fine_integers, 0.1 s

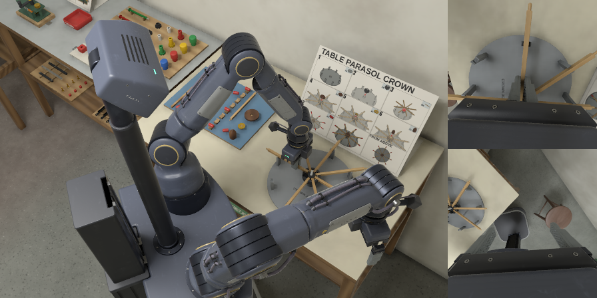R 404 -262 331, 0 0 -100, -15 -99 0, 110. L 441 150 69, 0 0 -100, 86 52 0, 7. Base. Camera 3 -648 1364, 15 59 -80, 94 -34 -8
40373,-26194,33132,-31285,2410,10,11000,44096,15034,6923,-15455,-27347,25,684,0,0,0

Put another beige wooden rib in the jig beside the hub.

40384,-26217,33123,-31290,2411,10,11000,44102,15033,6429,-15458,-27357,21,0,0,0,1
